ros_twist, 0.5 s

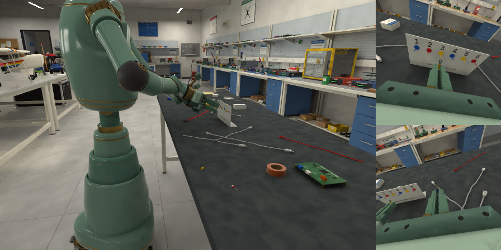R 496 -230 139, 91 -1 -41, -1 -100 0, 5. L 548 -25 65, 92 0 -40, 1 -100 1, 6. Base. Camera 182 -1225 354, 17 94 -29, 98 -18 0

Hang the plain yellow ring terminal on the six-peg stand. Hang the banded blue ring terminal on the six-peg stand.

right_twist: {linear: {x: 0.000, y: 0.000, z: 0.000}, angular: {x: 0.00, y: 0.00, z: 0.00}}
right_gripper: {position: 0.000}
left_twist: {linear: {x: 0.014, y: -0.001, z: 0.000}, angular: {x: 0.00, y: 0.00, z: 0.00}}
left_gripper: {position: 0.000}
cmd_vel: {linear: {x: 0.000, y: 0.000}, angular: {z: 0.000}}
